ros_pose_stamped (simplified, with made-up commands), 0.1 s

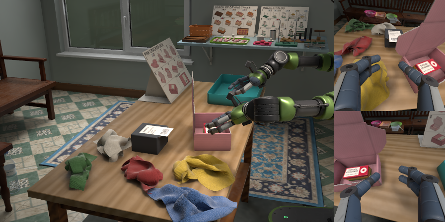R 431 -128 937, 84 -7 -53, -7 -100 2, 40, tips 0 -29 145, 12 28 147, -12 28 147. L 543 229 936, 79 -35 -51, -40 -92 2, 40, tips 0 29 146, 12 -28 146, -12 -28 147. Base. Camera 636 1432 1466, 5 -93 -37, -100 -5 -2
right_pose: {position: {x: 0.4307, y: -0.1279, z: 0.9371}, orientation: {x: 0.875, y: -0.024, z: 0.482, w: 0.026}}
right_gripper: {position: 0.0403}
right_thumb: {thumb_x: 0.0000, thumb_y: -0.0292, thumb_z: 0.1453}
right_index: {index_x: 0.0115, index_y: 0.0285, index_z: 0.1465}
right_middle: {middle_x: -0.0115, middle_y: 0.0278, middle_z: 0.1466}
left_pose: {position: {x: 0.5426, y: 0.2285, z: 0.9356}, orientation: {x: 0.851, y: -0.171, z: 0.483, w: 0.111}}
left_gripper: {position: 0.0397}
left_thumb: {thumb_x: 0.0000, thumb_y: 0.0291, thumb_z: 0.1455}
left_index: {index_x: 0.0115, index_y: -0.0275, index_z: 0.1463}
left_middle: {middle_x: -0.0115, middle_y: -0.0279, middle_z: 0.1465}
base: {forward: 0.0000, left: 0.0000, turn_left: 0.000}

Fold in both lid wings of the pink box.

right_pose: {position: {x: 0.4327, y: -0.1272, z: 0.9375}, orientation: {x: 0.874, y: -0.025, z: 0.484, w: 0.025}}
right_gripper: {position: 0.0399}
right_thumb: {thumb_x: 0.0000, thumb_y: -0.0294, thumb_z: 0.1453}
right_index: {index_x: 0.0115, index_y: 0.0281, index_z: 0.1465}
right_middle: {middle_x: -0.0115, middle_y: 0.0279, middle_z: 0.1465}
left_pose: {position: {x: 0.5441, y: 0.2278, z: 0.9348}, orientation: {x: 0.852, y: -0.171, z: 0.483, w: 0.111}}
left_gripper: {position: 0.0399}
left_thumb: {thumb_x: 0.0000, thumb_y: 0.0283, thumb_z: 0.1455}
left_index: {index_x: 0.0115, index_y: -0.0276, index_z: 0.1459}
left_middle: {middle_x: -0.0115, middle_y: -0.0274, middle_z: 0.1461}
base: {forward: -0.0036, left: -0.0005, turn_left: -0.018}
